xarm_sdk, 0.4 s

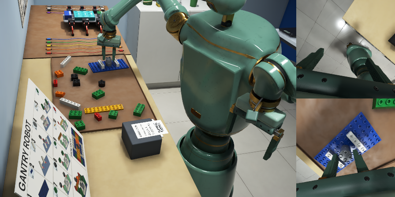R 280 -539 872, 0 0 -100, 77 -64 0, 39. L 360 355 1058, 0 0 -100, 9 -100 0, 110. Base. Camera 943 635 1563, -52 -64 -57, -81 58 9
right.set_servo_cartesian([279.9, -539.0, 871.9, 179.9, -0.3, 50.2])
right.set_gripper_position(299)
left.set_servo_cartesian([359.6, 355.5, 1058.0, -179.9, -0.1, 5.3])
left.set_gripper_position(850)
base.move(0.0, 0.0, 0.0)

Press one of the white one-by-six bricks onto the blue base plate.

right.set_servo_cartesian([283.2, -541.1, 899.3, 180.4, -0.1, 49.9])
left.set_servo_cartesian([359.7, 355.5, 1057.7, -179.9, -0.1, 5.3])
